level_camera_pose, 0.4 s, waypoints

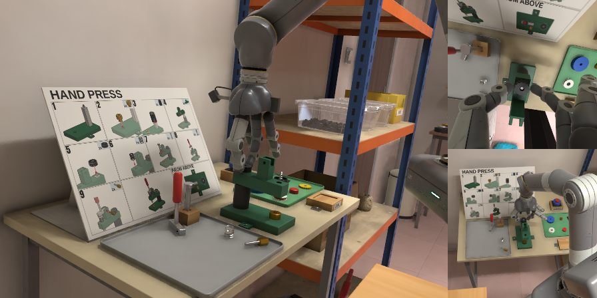R 68 214 893, 0 100 0, 47 0 88, 33, tips 0 -30 176, 30 116 165, 0 26 177, -30 118 163. Camera 343, 2 21 98, 100 -9 0
R517554473500600500547500588033t500500500i500500500m500500500r500500500

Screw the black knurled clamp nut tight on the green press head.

R517554473500600500489500599015t500505500i500509492m500497501r500507493
